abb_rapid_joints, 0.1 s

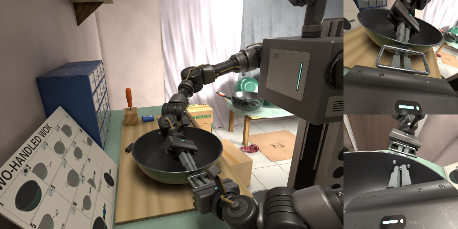R joints 78 1 -108 61 -3 35 -136, 561 202 77, -17 93 -31, 82 31 48, 7. L joints 75 59 -109 90 3 44 -116, 552 240 65, 17 -95 -25, -98 -18 0, 7. Torso joints 598. Base. Camera 701 727 475, -15 -92 -36, -98 18 -5
T_ROB_R: MoveAbsJ [78.4,0.6,-107.6,61.4,-3.1,35.2,-136.1], vmax, fine, tool0;
T_ROB_R: g_MoveTo 7.2;
T_ROB_L: MoveAbsJ [75.3,58.5,-108.8,90.4,3.0,43.5,-115.9], vmax, fine, tool0;
T_ROB_L: g_MoveTo 6.8;
Set_torso [597.9];
Set_base [0.0,0.0,0.0];

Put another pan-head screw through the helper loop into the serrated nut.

T_ROB_R: MoveAbsJ [78.5,0.9,-107.6,62.1,-3.2,34.9,-136.1], vmax, fine, tool0;
T_ROB_R: g_MoveTo 0.3;
T_ROB_L: MoveAbsJ [75.3,58.5,-108.8,90.5,3.0,43.4,-115.9], vmax, fine, tool0;
T_ROB_L: g_MoveTo 0.1;
